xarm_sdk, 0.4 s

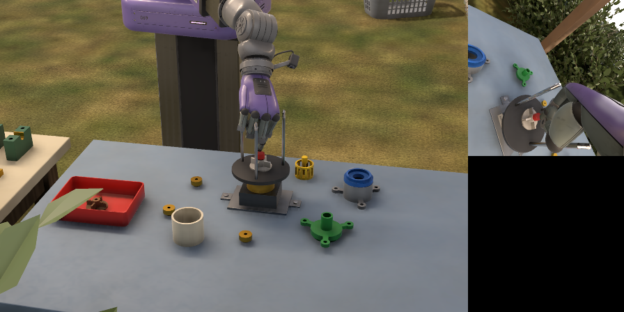R 559 399 926, 11 -18 -98, 84 55 -1, 0, tips 21 45 80, 18 50 119, 6 36 87, -9 32 78, -19 32 71. Base. Camera 1735 777 1561, -83 -30 -47, -33 94 -2
arm.set_servo_cartesian([558.6, 398.9, 926.2, -179.7, 12.2, 123.4])
arm.set_gripper_position(0)
arm.move_thumb(21.4, 45.0, 79.8)
arm.move_index(18.1, 49.8, 119.3)
arm.move_middle(5.7, 36.2, 87.1)
arm.move_ring(-8.6, 31.8, 78.1)
arm.move_little(-19.4, 32.5, 71.2)
base.move(0.0, 0.0, 0.0)

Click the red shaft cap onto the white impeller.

arm.set_servo_cartesian([558.1, 399.3, 917.7, -179.7, 12.2, 123.4])
arm.move_thumb(20.8, 45.0, 79.9)
arm.move_index(18.1, 49.4, 119.4)
arm.move_middle(5.9, 35.9, 86.5)
arm.move_ring(-8.5, 31.7, 77.9)
arm.move_little(-18.8, 32.1, 71.3)
base.move(0.1, -0.1, 0.0)
